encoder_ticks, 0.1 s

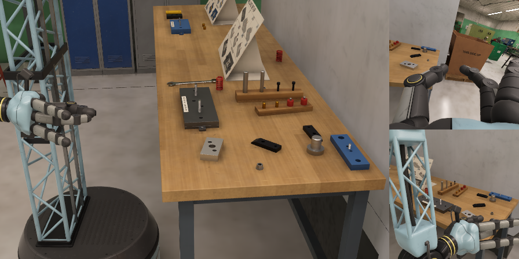R joints 96 78 -5 89 -96 -92 91, 225 -646 272, 100 -2 -7, 0 -98 21, 26, tips 0 -26 176, 30 122 159, 0 23 178, -30 122 159. Torso joints 882. Base. Camera 517 -1674 775, -2 88 -47, 100 2 -1
3142,2931,1994,3056,958,1001,3087,26,0,-26,176,30,122,159,0,23,178,-30,122,159,882,0,0,2048

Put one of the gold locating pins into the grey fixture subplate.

3142,2927,1994,3059,958,1001,3088,26,0,-26,176,30,125,156,0,24,179,-30,125,156,855,0,0,2048
